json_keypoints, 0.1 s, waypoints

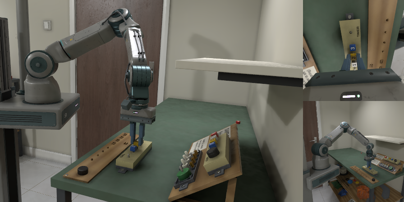R 470 -277 858, 0 0 -100, -93 37 0, 18. Base. Camera 450 -1057 1164, 8 98 -20, 100 -7 6
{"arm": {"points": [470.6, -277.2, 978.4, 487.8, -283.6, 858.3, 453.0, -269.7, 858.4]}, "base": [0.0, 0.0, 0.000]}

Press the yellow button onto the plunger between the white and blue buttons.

{"arm": {"points": [470.4, -276.8, 973.3, 483.7, -281.9, 853.3, 457.2, -271.5, 853.3]}, "base": [0.5, 0.0, -0.001]}
